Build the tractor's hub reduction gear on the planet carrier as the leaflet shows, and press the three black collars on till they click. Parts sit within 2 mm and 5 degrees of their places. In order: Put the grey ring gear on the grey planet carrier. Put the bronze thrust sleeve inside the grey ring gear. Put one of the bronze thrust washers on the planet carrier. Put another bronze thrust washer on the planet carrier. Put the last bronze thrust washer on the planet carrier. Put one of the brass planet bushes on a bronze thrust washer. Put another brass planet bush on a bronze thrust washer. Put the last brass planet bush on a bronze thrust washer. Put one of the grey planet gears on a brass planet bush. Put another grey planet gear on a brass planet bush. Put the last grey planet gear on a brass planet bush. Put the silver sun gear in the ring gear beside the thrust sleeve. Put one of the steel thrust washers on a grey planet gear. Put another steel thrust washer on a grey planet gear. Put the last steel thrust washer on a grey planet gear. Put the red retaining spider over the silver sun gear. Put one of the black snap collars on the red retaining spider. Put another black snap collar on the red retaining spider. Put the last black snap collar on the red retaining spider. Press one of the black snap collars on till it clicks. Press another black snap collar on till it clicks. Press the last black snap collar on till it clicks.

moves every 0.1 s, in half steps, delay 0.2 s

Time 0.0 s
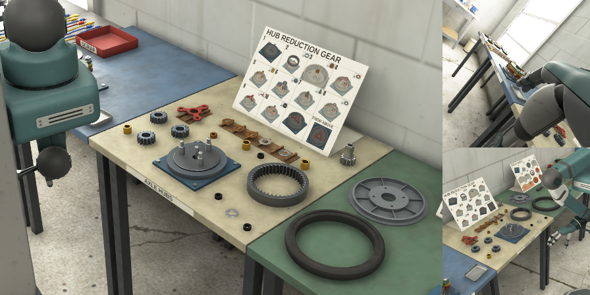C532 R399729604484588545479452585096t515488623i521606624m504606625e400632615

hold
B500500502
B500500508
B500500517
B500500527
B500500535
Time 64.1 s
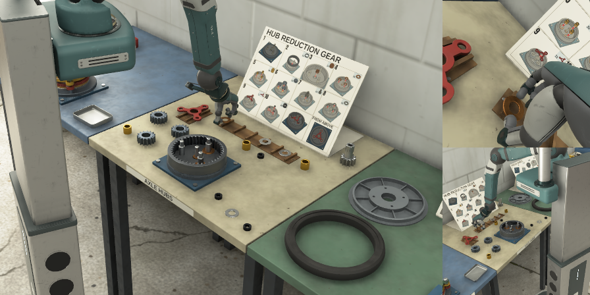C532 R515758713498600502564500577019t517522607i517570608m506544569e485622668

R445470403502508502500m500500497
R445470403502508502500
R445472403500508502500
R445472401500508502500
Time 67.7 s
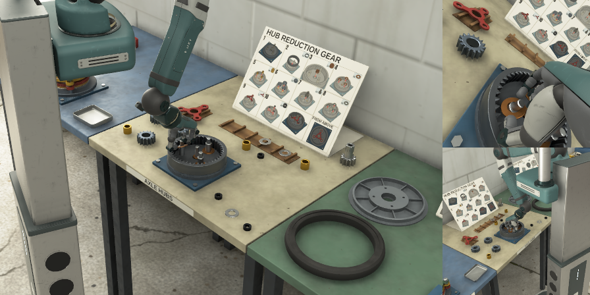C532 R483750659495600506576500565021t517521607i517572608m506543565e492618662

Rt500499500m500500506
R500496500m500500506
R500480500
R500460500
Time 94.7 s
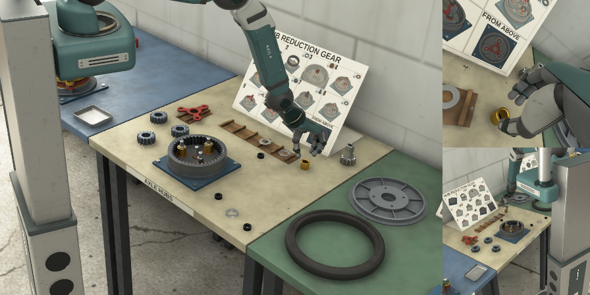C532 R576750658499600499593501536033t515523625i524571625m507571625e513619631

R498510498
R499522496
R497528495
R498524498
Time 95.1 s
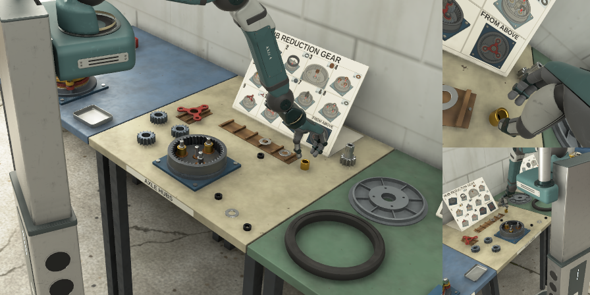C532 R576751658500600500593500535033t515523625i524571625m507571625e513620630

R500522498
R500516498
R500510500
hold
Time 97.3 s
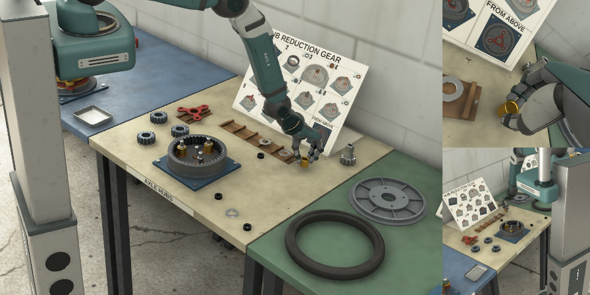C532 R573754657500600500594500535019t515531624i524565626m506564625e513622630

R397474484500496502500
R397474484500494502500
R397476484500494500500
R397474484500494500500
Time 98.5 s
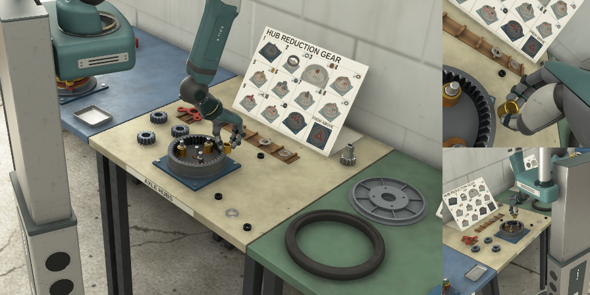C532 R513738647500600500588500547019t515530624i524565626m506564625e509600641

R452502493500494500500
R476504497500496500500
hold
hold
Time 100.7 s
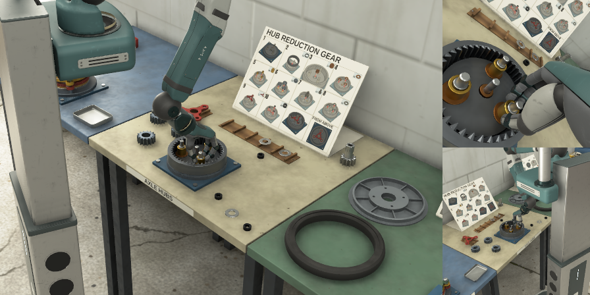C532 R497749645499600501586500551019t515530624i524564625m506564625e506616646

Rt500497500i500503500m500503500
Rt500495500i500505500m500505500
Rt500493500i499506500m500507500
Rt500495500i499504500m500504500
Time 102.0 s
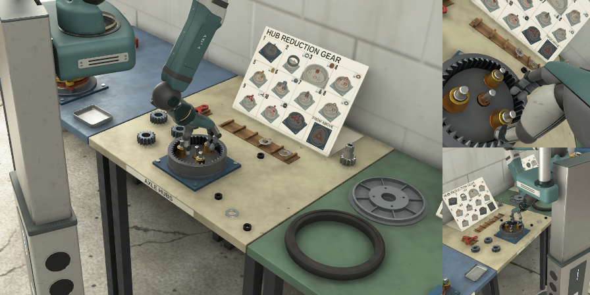C532 R496741648499600501583500556061t515509625i524585626m507585625e504608649

R470500583497464495500
R470508585497464495500
R469512589497466495500
R467514590497468495500
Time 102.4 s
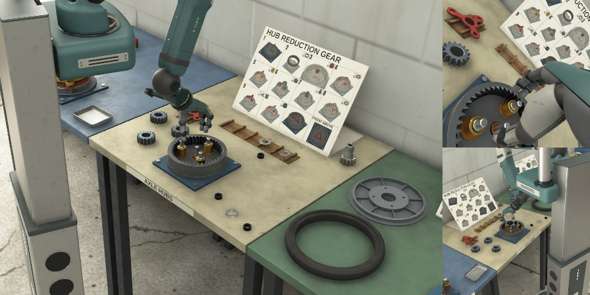C532 R491738664502600498567500574066t515506624i524587625m507587625e494602662

R467516590499468496500
R467518590499470496500
R467520588499470496500
R468526582499474496500
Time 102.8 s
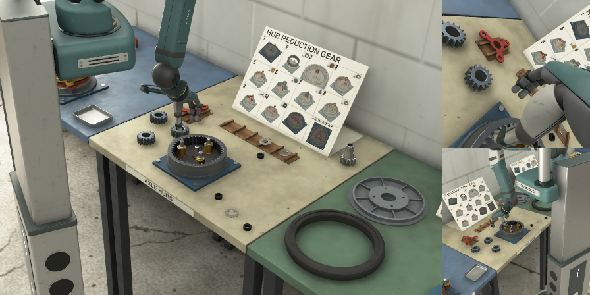C532 R486740679506600496550500587066t515506624i524587625m507587625e482602671

R475540563499480496500
R482548542498486498500
R489534521
hold
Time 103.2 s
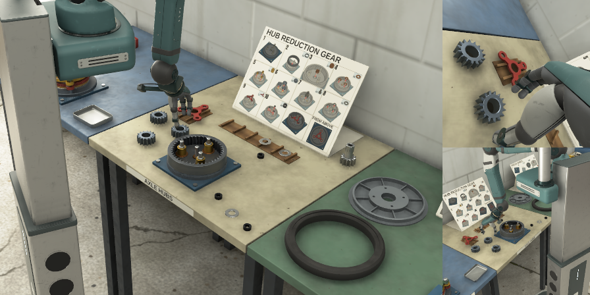C532 R480747698511599496531501595066t515506624i524587625m507587625e472606677

R498500500502500500500
hold
R500500500
R500504500
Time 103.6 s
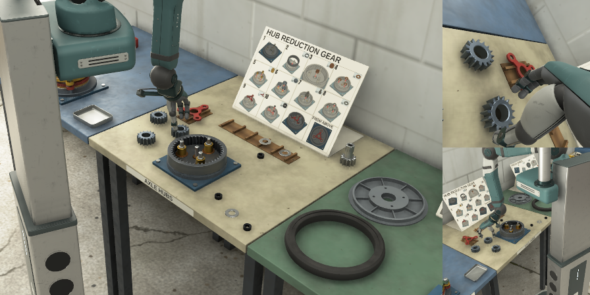C532 R479751700511599496528501596066t515506624i524587625m507587625e470610678

R502518500
R502532498
R502534498
R500524500
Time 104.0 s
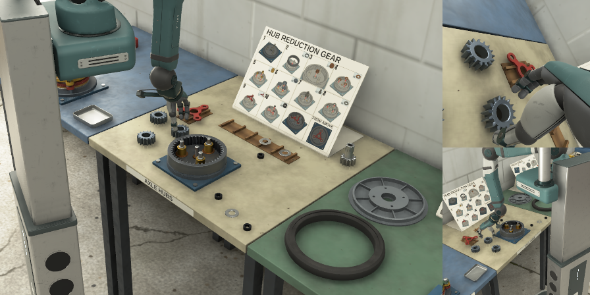C532 R479753701511599496528500596066t515506624i524587625m507587625e470612678

R500512500
hold
R500500498
hold
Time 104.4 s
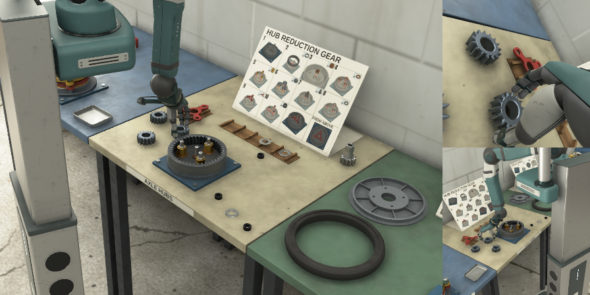C532 R479758700511599496528500596066t515506624i524587625m507587625e470617677

Rt500505500i500495500m500495500
R500500500500500500500
Ri500495500m500495500
Rt500504500i500495500m500495500
Rt500504500i500495500m500495500
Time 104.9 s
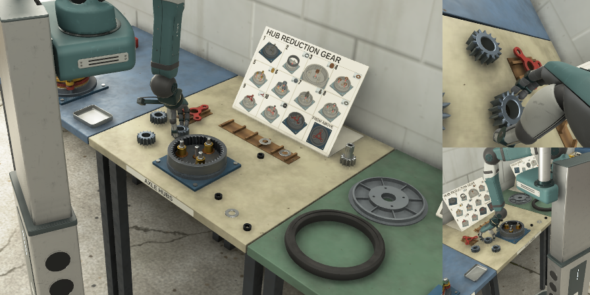C532 R479758700511599496528500596060t515509624i524584625m507584625e470617677

Rt500504500i500495500m500495500
Rt500504500i500495500m500501500
Rt500501500i500499500m499500500
Rt501506500i500498500m500498500
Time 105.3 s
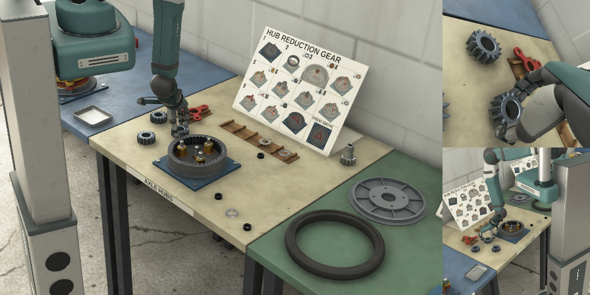C532 R479758700511599496528500596052t515512624i524579625m507580625e470617677

Rt501511499i500496499m500494499
R500498500t501513498i500494499m500493499
R500484498
R503466496t501513498i499492499m500492499
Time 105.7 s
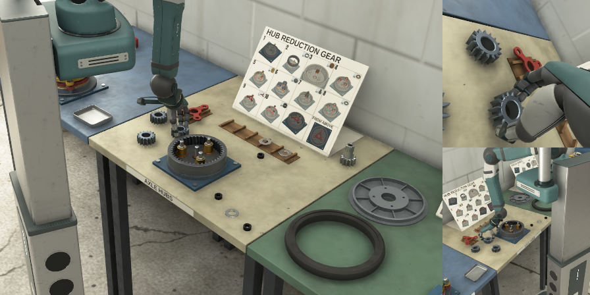C532 R479758700511599496528500596048t515514625i524577625m507579625e470617677

R512442486500504500500
R523426469500508500500
R538428447500516500500
R548442428500520500500
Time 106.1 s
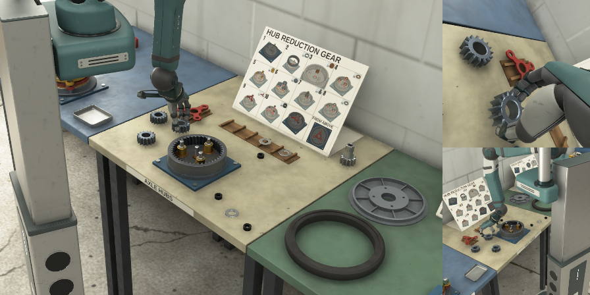C532 R480750698511599496530500596047t515515624i523576625m507578625e472611677

R558458417500524500500
R561468414500526498500
R563476410498528498500
R561480412498528500500
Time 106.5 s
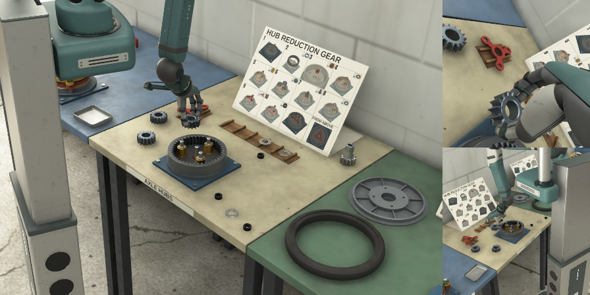C532 R490739684511599495544500590047t516515624i523576625m507578626e481600672

R551490424498524500500
R540498443498518498500
R525502467498510498500
hold
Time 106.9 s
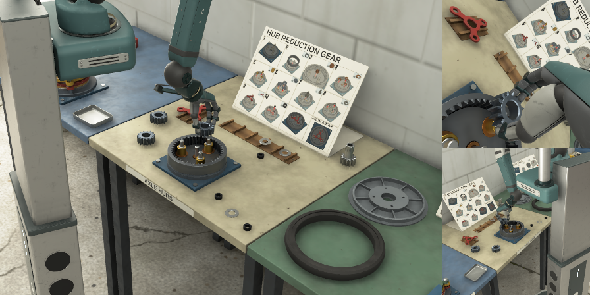C532 R500736668510599492559500581047t516515624i523576625m507578626e494597661

hold
R500500498
hold
R502502498502502502500t499513498i500494499m499493498
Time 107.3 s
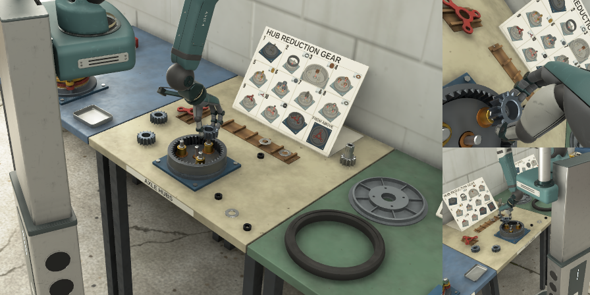C532 R503736665511599491561500579047t516515624i523576625m507578626e497598658

R502506500502504502500
R500520500502504502500
R500530498
R500530498
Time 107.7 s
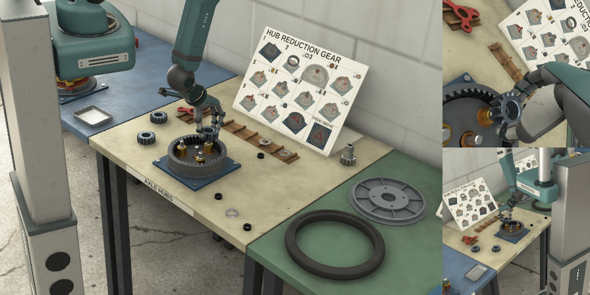C532 R503738665509599492563500578047t515514624i523576625m507578625e498598657

R500524500
R500520500
R500516500
R500510500
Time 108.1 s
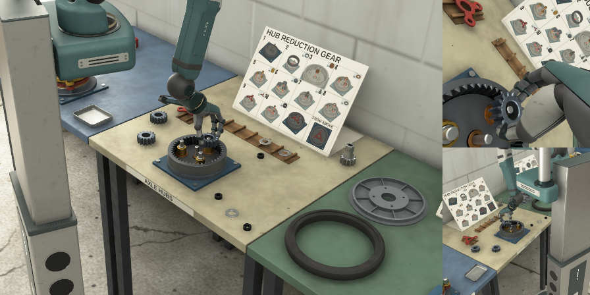C532 R503744665509599492563500578047t515514624i523576625m507578625e498604658

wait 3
R500502500t500507500i500497500m500497500
Rt501500500i500500501m500499500
Rt500498500i500502500m500502500
Rt500496500i500505500m500504500
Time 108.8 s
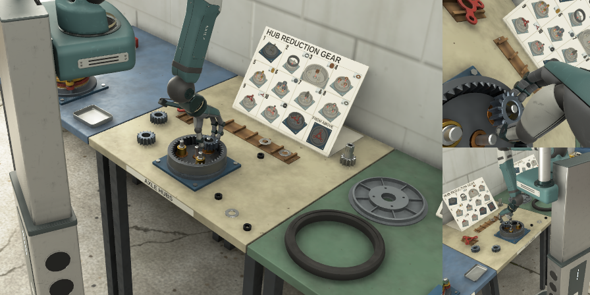C532 R503746665509599492563500578047t514514624i523576625m507578625e498607658

R500502498t500492500i500511500m500510500
Rt501491500i501514500
Rt502490500i501516500m500505500
Rt503489500i501517500
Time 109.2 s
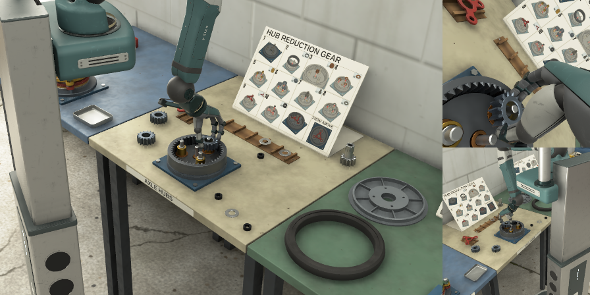C532 R503746665509599492563500578053t513512624i523577625m507585626e498607658

Rt503487499i501519499
Rt504486499i501521499
Rt504485499i502522499
Rt505486499i501504499
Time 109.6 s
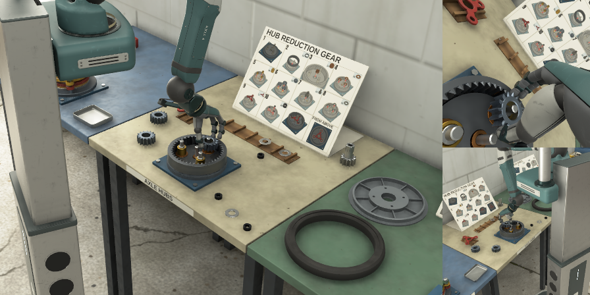C532 R503745665510599493563500578058t513511624i523582625m507587626e498607658

Ri500492501
Rt506488499i499490501
Rt507488500
Rt507488499i500497500
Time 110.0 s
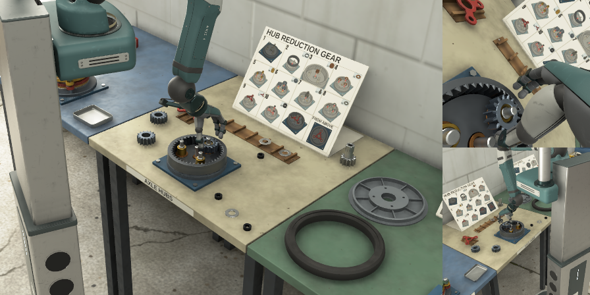C532 R503746666510599492563500578069t513506624i524595624m507587626e498607658

Rt508489499
Ri500499500
R493488493t509489499
R493468495
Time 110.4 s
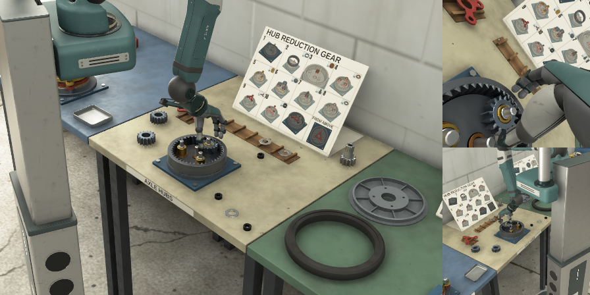C532 R503746666510599492563500578067t513506624i524588625m507587626e498607658

R475460503502498502500t510489499
R449472515503494505500t506497499
R427492530505488507500t497507500
R412508540505484507500t494510501
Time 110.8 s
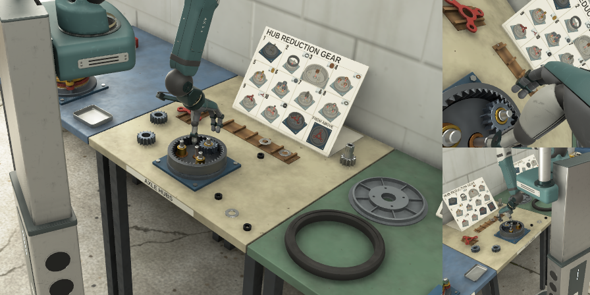C532 R501741666509599493562500578076t520497624i524587625m507587626e497602659

R403516543507482509500
R399516544507482509500
R399516544505480511500t499502500
R399516546505480511500
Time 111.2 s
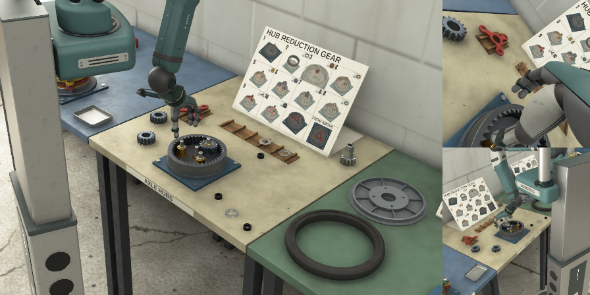C532 R482741674504600498552500585067t516505624i524587625m507587626e485604669

R401518545505480511500
R401520545505480509500
R418524537503484508500
R446534523501490506500
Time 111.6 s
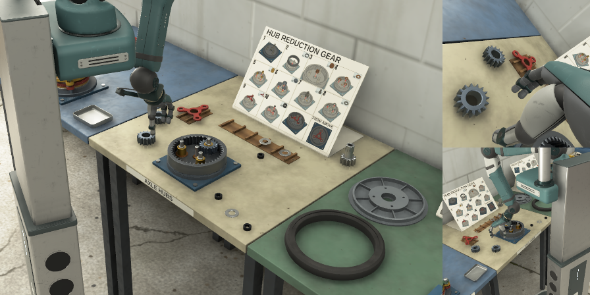C532 R462745683497600501540500592066t515506624i524587625m507587626e468608679

R474532511
R490518503
R496504501502500500500
hold
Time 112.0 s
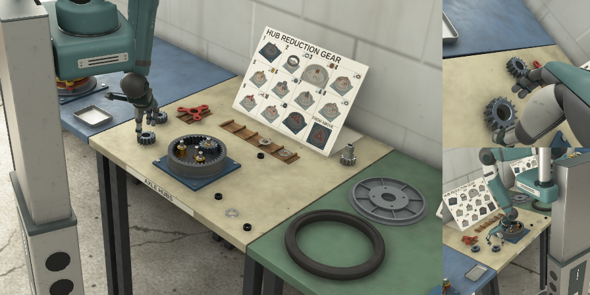C532 R453751688494600501534501594066t515506624i524587625m507587626e456613683

hold
R504508503500502502500
R507516505500506502500
R506522503
